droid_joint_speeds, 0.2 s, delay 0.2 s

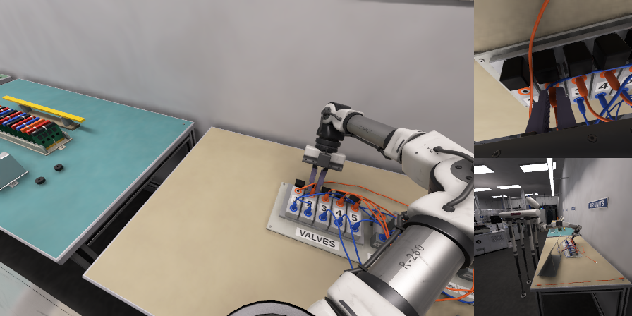R joints 39 105 -110 80 -54 100 34, 720 -23 75, -53 -1 -85, 1 -100 1, 11. Torso joints 656. Base. Camera 246 32 592, 67 29 -69, 39 -92 0

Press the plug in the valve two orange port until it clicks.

[0.01, 0.03, 0.02, 0.01, 0.02, 0.03, 0.01, 1.00, 0.000, 0.000, 0.000, 0.00]
